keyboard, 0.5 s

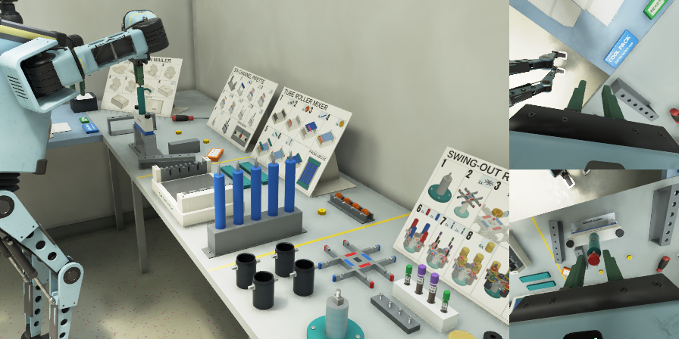R -442 422 1926, 1 100 0, -46 0 89, 32. L -748 514 2108, -1 100 0, 65 1 76, 30. Base. Camera 1508, 0 38 93, 100 0 0

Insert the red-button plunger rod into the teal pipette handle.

R> a6 r37 s16
